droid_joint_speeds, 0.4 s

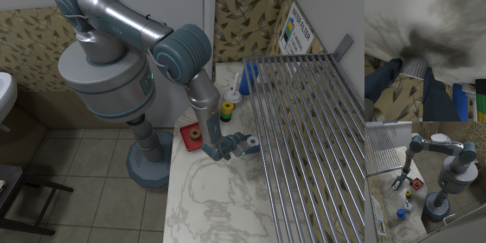R joints 34 88 81 -80 -53 14, 625 -167 25, 65 51 -57, -61 79 0, 52. Torso joints 444. Camera 436 -597 798, -14 55 -83, 99 10 -10

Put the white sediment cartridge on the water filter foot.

[-0.04, -0.22, 0.32, 0.18, 0.00, -0.14, 0.53, 0.000]
